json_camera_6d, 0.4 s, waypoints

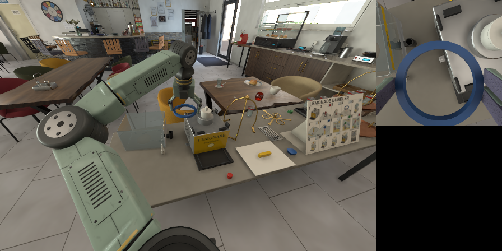R -15 -74 597, 1 64 77, 100 3 -4, 110. Base. Camera 579, 0 -78 -62
{"arm": {"position": [-0.015, -0.074, 0.597], "rotation": [0.049, -0.767, 0.639, 0.999, 0.034, -0.036], "gripper": 0.110}, "base": [0.000, 0.000, 0.000]}

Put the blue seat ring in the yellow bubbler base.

{"arm": {"position": [0.059, -0.128, 0.621], "rotation": [0.160, -0.765, 0.624, 0.987, 0.104, -0.124], "gripper": 0.101}, "base": [0.000, 0.000, 0.000]}
